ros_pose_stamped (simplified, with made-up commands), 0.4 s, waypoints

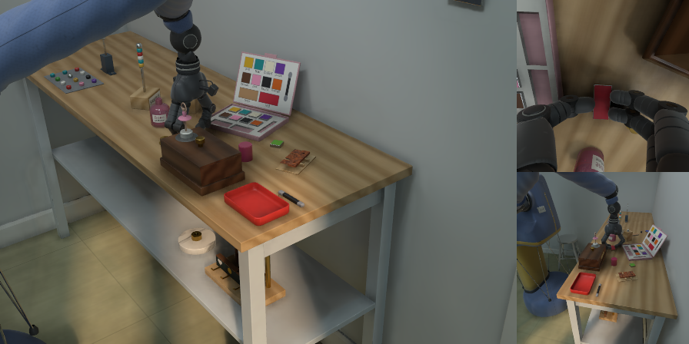R 708 -138 10, 0 1 -100, -95 -33 0, 21, tips 0 -23 158, 15 20 160, -15 19 160. Base. Camera 12 -1457 717, 49 72 -49, 82 -58 -3
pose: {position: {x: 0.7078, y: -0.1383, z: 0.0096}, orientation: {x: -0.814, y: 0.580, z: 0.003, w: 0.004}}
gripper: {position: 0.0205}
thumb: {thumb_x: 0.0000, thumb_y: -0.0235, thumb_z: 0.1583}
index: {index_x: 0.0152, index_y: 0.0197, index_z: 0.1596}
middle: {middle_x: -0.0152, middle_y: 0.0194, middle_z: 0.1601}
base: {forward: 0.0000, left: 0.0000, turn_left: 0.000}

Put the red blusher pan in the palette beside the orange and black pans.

pose: {position: {x: 0.7227, y: -0.1454, z: 0.0361}, orientation: {x: -0.814, y: 0.580, z: -0.026, w: 0.027}}
gripper: {position: 0.0055}
thumb: {thumb_x: 0.0000, thumb_y: -0.0188, thumb_z: 0.1557}
index: {index_x: 0.0152, index_y: 0.0157, index_z: 0.1585}
middle: {middle_x: -0.0152, middle_y: 0.0148, middle_z: 0.1579}
